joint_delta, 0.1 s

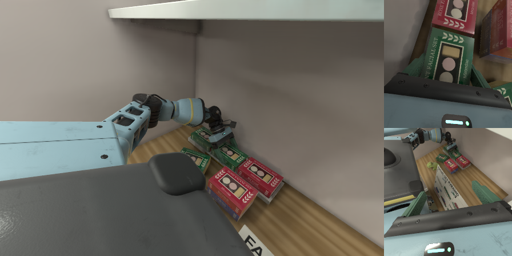R joints 90 72 -1 131 -41 86 4, 246 -234 490, 22 78 -58, 96 -26 1, 110. L joints 92 62 -92 67 -46 65 -93, 532 403 40, 11 -65 -75, -98 -17 0, 95. Torso joints 451. Base. Head 59 37. Camera 131 75 560, 41 69 -60, 86 -51 0

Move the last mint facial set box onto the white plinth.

R499500501500500500499500 L498498501498504501499488 B500500500
